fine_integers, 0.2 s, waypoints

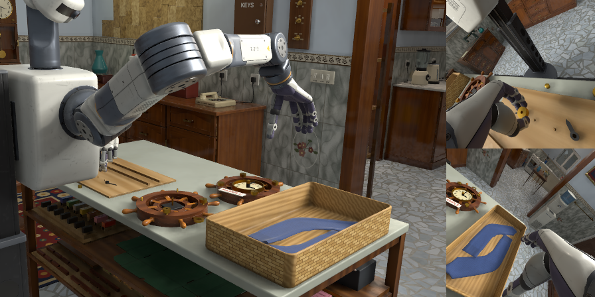R 435 -448 354, 0 0 -100, 100 0 0, 96, tips 15 -12 123, 21 106 124, 4 106 125, -13 107 122, -28 104 102. L 433 385 66, 0 0 -100, 70 72 0, 17, tips 16 -30 124, 24 -61 125, 7 -63 126, -9 -40 62, -21 -40 55. Base. Camera -487 -1147 599, 69 68 -25, 71 -70 3
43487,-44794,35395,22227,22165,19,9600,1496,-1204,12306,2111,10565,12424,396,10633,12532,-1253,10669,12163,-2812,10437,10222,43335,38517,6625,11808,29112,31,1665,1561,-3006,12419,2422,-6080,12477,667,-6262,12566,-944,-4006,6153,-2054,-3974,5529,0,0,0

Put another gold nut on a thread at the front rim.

43568,-44915,35340,22240,22168,29,9600,1492,-1200,12307,2113,10562,12425,393,10631,12533,-1256,10666,12164,-2813,10435,10224,46195,27211,8625,10513,29703,30,250,1560,-4258,12070,2287,-5545,12351,599,-5605,12307,-944,-4006,5855,-2089,-4052,5198,-3,51,2
